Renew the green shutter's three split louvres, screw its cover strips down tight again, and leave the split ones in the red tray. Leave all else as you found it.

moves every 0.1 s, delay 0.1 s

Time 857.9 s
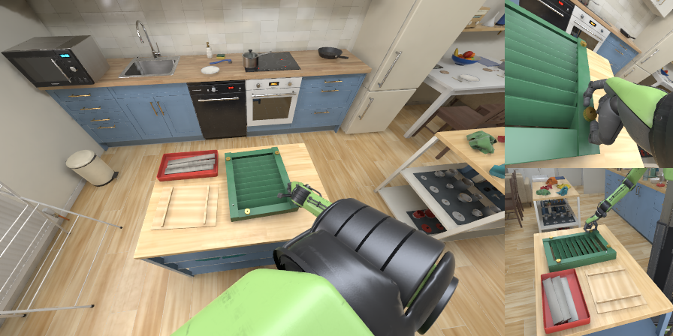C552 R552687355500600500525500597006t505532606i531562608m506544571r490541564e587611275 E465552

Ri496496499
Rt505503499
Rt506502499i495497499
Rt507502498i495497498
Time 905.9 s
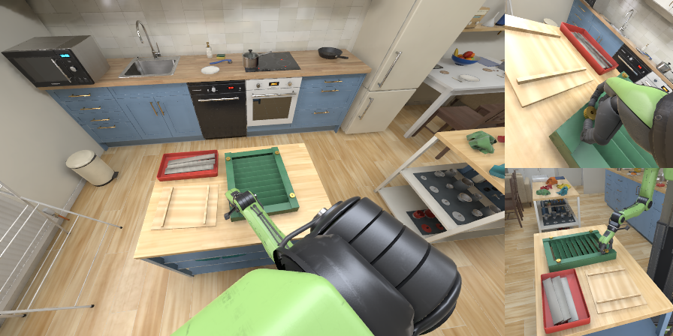C552 R478687343500600500448500585014t512527607i524567608m507545569r490542563e536632265 E465552

Ri507495500
Rt498505499i501494499
Rt504507499i497493498
Rt505508499i495493498
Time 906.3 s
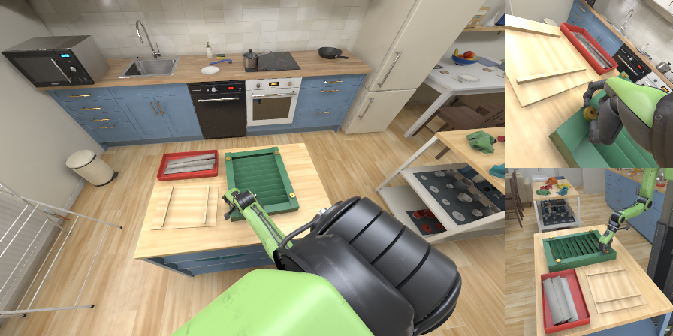C552 R478687343500600500448500585005t505532606i529560607m507545569r490542563e536632265 E465552

Rt505505500
Rt505503499i496496499
Rt506503498i496496498
R500501500t507503498i496497498
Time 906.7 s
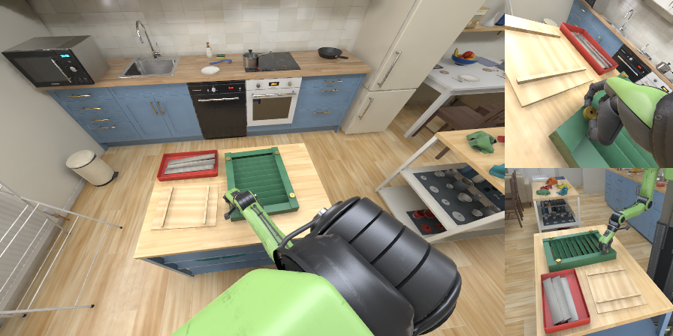C552 R478687343500600500448500585005t508533607i527561609m507545569r490542563e536632265 E465552

Rt507502498i495497498
Rt508502498i495496498
Rt508502497i495495497
Ri496494497
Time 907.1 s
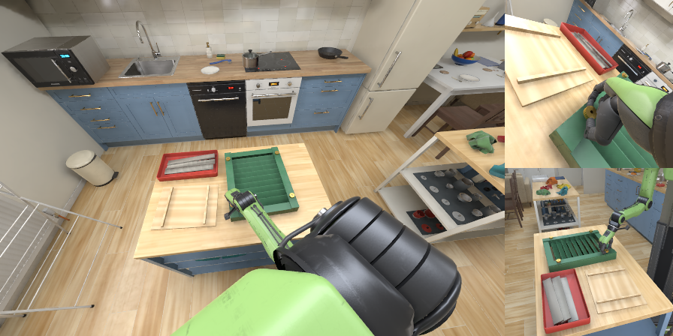C552 R478687343500600500448500585008t514531607i521564609m507545569r490542563e535632265 E465552

Rt505503497
Rt502498499i498500499
Rt502496500i500503500
Rt501497500
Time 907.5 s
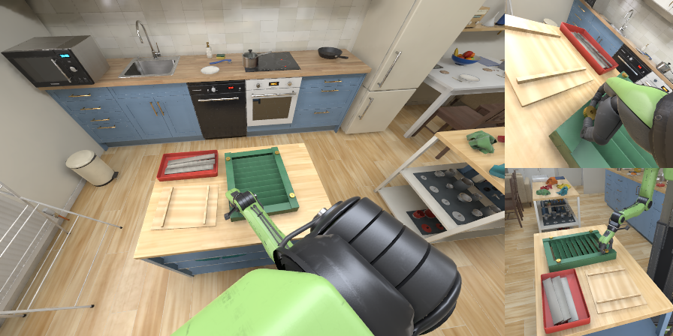C552 R478687343500600500448500585012t517528607i518566608m507545569r490542563e535632265 E465552

Rt496498500i504502500
Rt491500500i509499500
Rt487502500i511496500
Rt490504500i508495500
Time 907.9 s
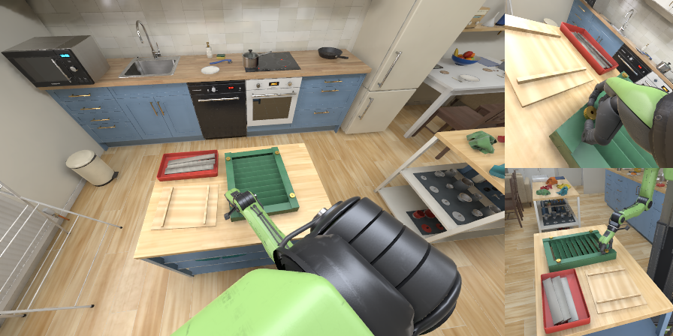C552 R478687343500600500448500585013t509527607i527566609m507545569r490542563e536632265 E465552

Rt496505500i503495499
Rt502506499i499494498
Rt505507499i496493498
Rt505505499
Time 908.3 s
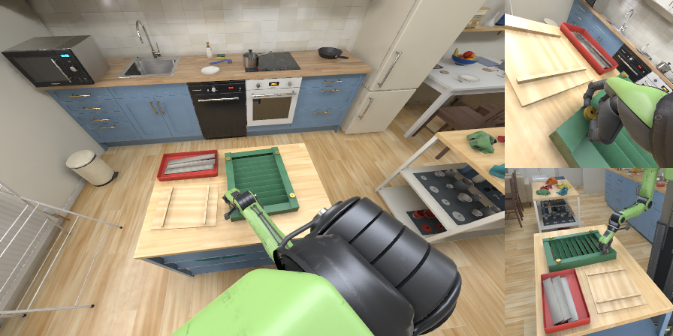C552 R478687343500600500448500585005t506533607i529560608m507545569r490542563e536632265 E465552

Rt505504499
Ri496496498
Rt506503498i495497498
Rt507503498i494497498
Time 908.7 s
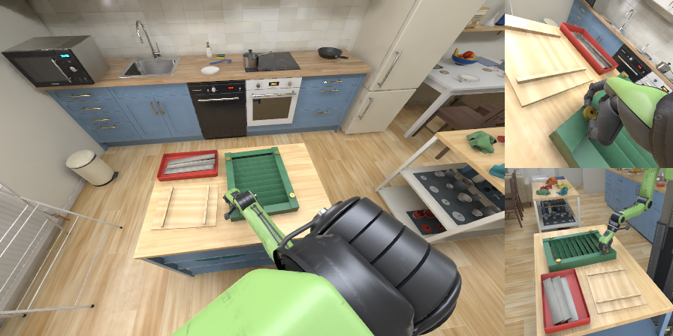C552 R478687343500600500448500585006t508533607i527561609m507545569r490542563e536632265 E465552

Rt508502498i495496498
Rt508503497i495495497
Rt507503497i496494497
Rt506503497i497494497
